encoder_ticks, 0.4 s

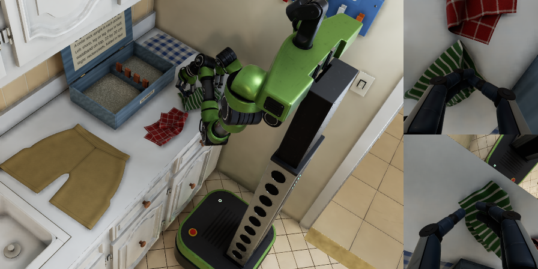R joints 2 -7 125 152 91 43, 429 -280 54, -2 3 -100, -61 79 3, 17, tips 0 -18 146, 12 16 146, -12 16 146. L joints -44 20 92 -34 -91 -125, 497 -103 57, -3 -1 -100, 95 31 -3, 0, tips 0 3 141, 12 -2 143, -12 -6 144. Torso joints 667. Base. Camera -259 1169 1539, 28 -58 -77, -79 -59 15
2066,1963,3471,3772,3084,2541,17,0,-18,146,12,16,146,-12,16,146,1546,2273,3093,1667,1011,629,0,0,3,141,12,-2,143,-12,-6,144,667,0,0,2048

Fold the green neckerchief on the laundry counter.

2080,1935,3482,3841,3010,2432,31,0,-24,146,12,24,147,-12,24,146,1546,2273,3093,1667,1011,629,0,0,-9,134,12,7,138,-12,7,138,667,0,0,2048
